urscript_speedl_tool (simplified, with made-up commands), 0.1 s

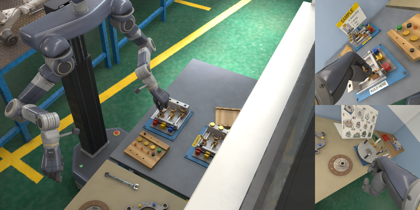R -415 1136 723, 0 100 0, 8 0 -100, 10, tips 18 29 106, 18 65 108, 6 43 74, -10 40 66, -21 39 59. L -4 1275 1225, 0 100 0, -84 0 55, 0, tips 13 -42 124, 20 -50 125, 7 -43 71, -10 -41 63, -21 -39 57. Base. Camera 1358, -1 71 70, 100 2 0

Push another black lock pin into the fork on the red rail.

right: speedl(in_tool([0.000, 0.000, 0.000, 0.00, 0.00, 0.00]), a=5)
right: rq_move(227)
right: set_thumb([0.000, 0.000, 0.000])
right: set_index([0.000, 0.000, 0.000])
right: set_middle([0.000, 0.000, 0.000])
right: set_ring([0.000, 0.000, 0.000])
right: set_little([0.000, 0.000, 0.000])
left: speedl(in_tool([-0.006, -0.001, 0.048, 0.00, 0.00, 0.00]), a=5)
left: rq_move(255)
left: set_thumb([-0.008, 0.066, 0.024])
left: set_index([-0.006, -0.059, 0.028])
left: set_middle([0.000, -0.001, -0.015])
left: set_ring([0.000, 0.000, 0.000])
left: set_little([0.000, 0.000, 0.000])
set_base([0.000, 0.000, 0.00])
